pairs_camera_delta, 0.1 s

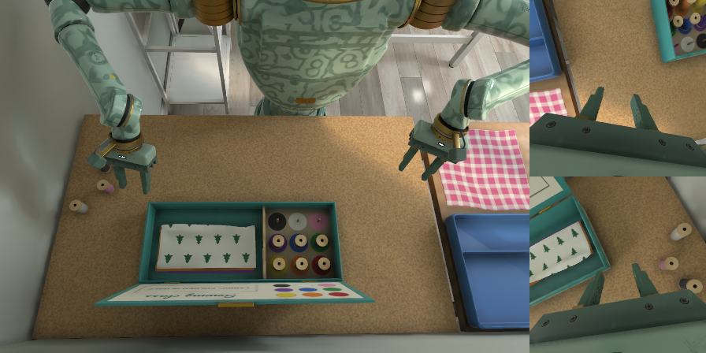R -321 23 772, -13 76 64, -97 -22 6, 50. L 369 -15 770, -19 66 73, -91 -40 12, 48. Base. Camera 842, 3 -37 -93

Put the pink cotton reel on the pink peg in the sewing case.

R: position x=-44 y=-17 z=+9 rotation rx=+0.3 ry=+1.5 rz=+4.9 | L: position x=+0 y=+0 z=+0 | base forward=+0 left=+0 turn_left=+0.0
